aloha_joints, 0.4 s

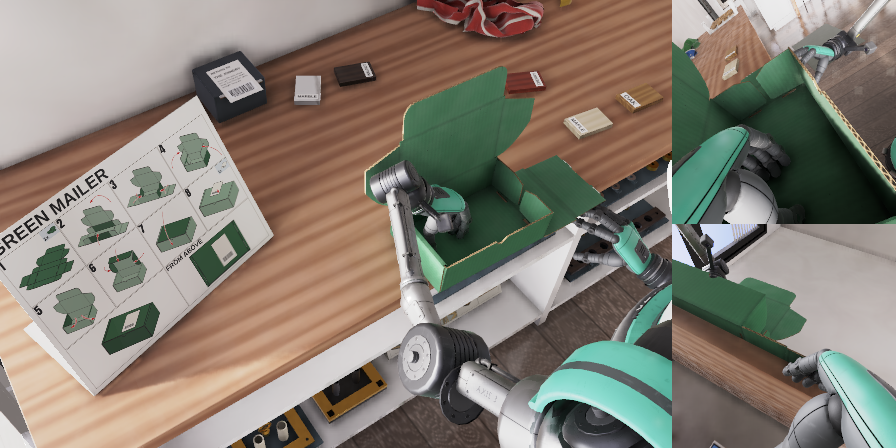R joints -14 3 35 63 141 -80 -137, 338 -352 775, 92 25 -30, 29 8 95, 96, tips 15 -9 124, 21 102 126, 4 102 126, -12 102 122, -27 101 104. L joints 51 -2 -46 54 66 -80 -61, 477 -95 867, -10 2 -99, 13 99 0, 42, tips 15 -19 124, 21 -79 126, 4 -73 124, -12 -75 121, -28 -77 109. Torso joints 323. Base. Camera 18 594 1924, 46 -42 -78, -68 -73 -1
[0.896, -0.037, -0.801, 0.949, 1.155, -1.388, -1.060, 0.44, 0.015, -0.019, 0.124, 0.021, -0.079, 0.126, 0.004, -0.073, 0.124, -0.012, -0.075, 0.121, -0.028, -0.077, 0.109, -0.240, 0.058, 0.614, 1.093, 2.453, -1.389, -2.392, 1.00, 0.015, -0.009, 0.124, 0.021, 0.102, 0.126, 0.004, 0.102, 0.126, -0.012, 0.102, 0.122, -0.027, 0.101, 0.104, 0.323, 0.000, 0.000, 0.000]

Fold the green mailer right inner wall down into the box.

[0.893, -0.042, -0.806, 0.918, 1.150, -1.381, -1.072, 0.25, 0.015, -0.027, 0.123, 0.021, -0.072, 0.124, 0.004, -0.073, 0.125, -0.012, -0.075, 0.121, -0.028, -0.077, 0.109, -0.320, 0.126, 0.607, 1.320, 2.429, -1.306, -2.187, 0.84, 0.015, 0.005, 0.127, 0.021, 0.098, 0.126, 0.004, 0.100, 0.126, -0.012, 0.098, 0.122, -0.028, 0.098, 0.106, 0.323, 0.000, 0.000, 0.000]
